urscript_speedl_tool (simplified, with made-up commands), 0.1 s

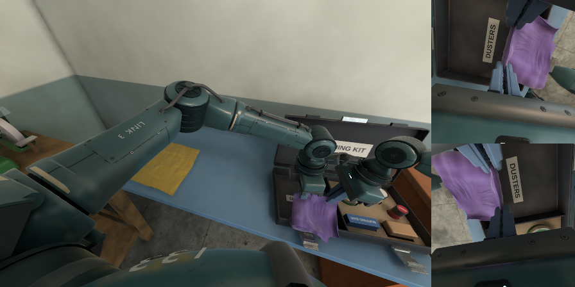R 348 433 243, -19 98 4, 20 0 98, 2. L 272 434 259, 20 98 -4, -20 0 -98, 4. Base. Head 20 41. Camera 533, 0 66 75, 100 0 0

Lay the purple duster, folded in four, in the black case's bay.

right: speedl(in_tool([-0.010, 0.136, 0.088, -0.07, 0.03, -0.03]), a=5)
right: rq_move(255)
left: speedl(in_tool([-0.019, -0.148, 0.094, 0.00, 0.00, 0.00]), a=5)
left: rq_move(240)
set_base([0.000, 0.000, 0.00])
set_head([0.00, 0.00])
